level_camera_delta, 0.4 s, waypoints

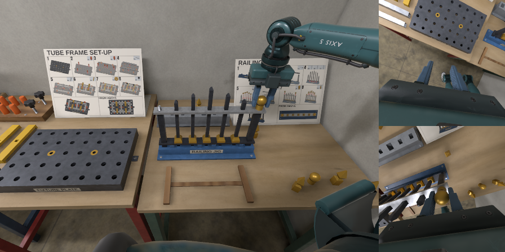R 232 327 476, 0 100 0, 99 0 -10, 31. L -377 235 155, -7 94 34, 98 0 19, 43. Base. Head -21 42. Camera 567, 0 67 74, 100 0 0

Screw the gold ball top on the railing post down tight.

R500499500500597499494 L500500500 B500500500
